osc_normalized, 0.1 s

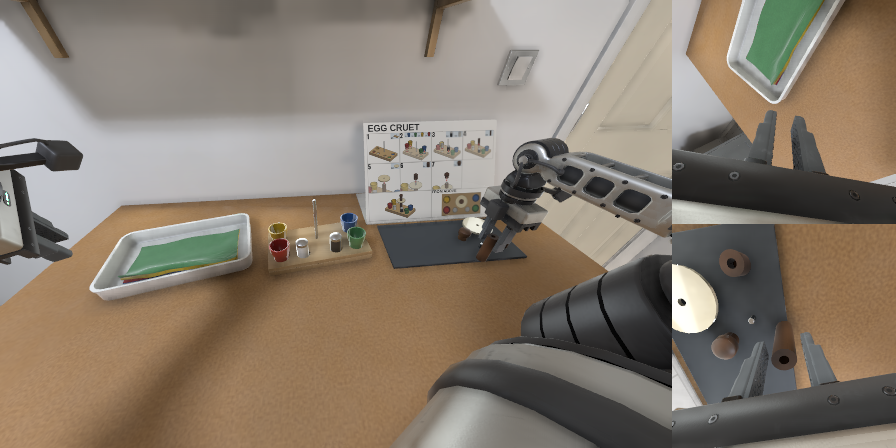R 222 -592 70, 0 0 -100, -91 41 0, 37. L 522 135 221, 50 0 -87, -87 0 -50, 18. Base. Head -35 38. Camera 110 -50 433, 64 -46 -61, -58 -81 0

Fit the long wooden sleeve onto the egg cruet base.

[0.000, 0.000, 0.000, 0.000, 0.000, 0.000, 0.41, 0.000, 0.000, 0.000, 0.000, 0.000, 0.000, 0.67, 0.000, 0.000, 0.000, 0.000, 0.000]
